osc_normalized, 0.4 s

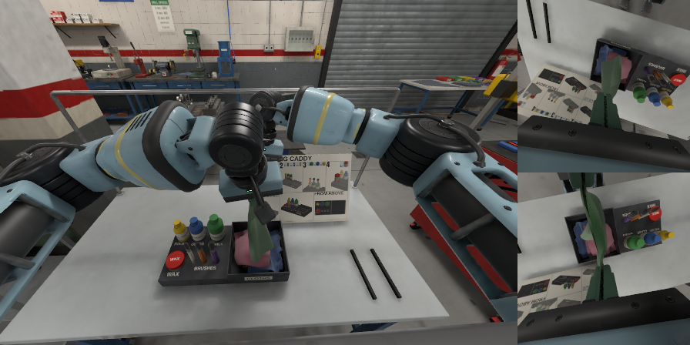R 494 -20 1121, -13 13 -98, 0 99 13, 3. L 368 -18 1147, 25 -14 -96, -1 99 -15, 2. Base. Camera 98 -5 1454, 79 -4 -62, -5 -100 0

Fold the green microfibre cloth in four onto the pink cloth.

[-0.002, -0.002, 0.004, -0.001, -0.010, 0.001, 0.94, 0.000, -0.006, -0.001, 0.000, 0.000, 0.000, 0.95, 0.000, 0.000, 0.000]
